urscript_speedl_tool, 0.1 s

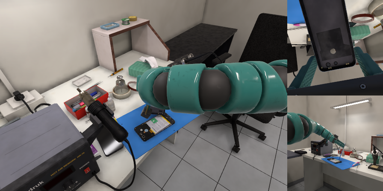R 43 326 465, 12 53 84, -99 -2 15, 74. Camera 472, -1 64 77, 100 2 0

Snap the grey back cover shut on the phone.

speedl(in_tool([-0.002, 0.004, -0.012, -0.15, -0.16, -0.05]), a=5)
rq_move(87)
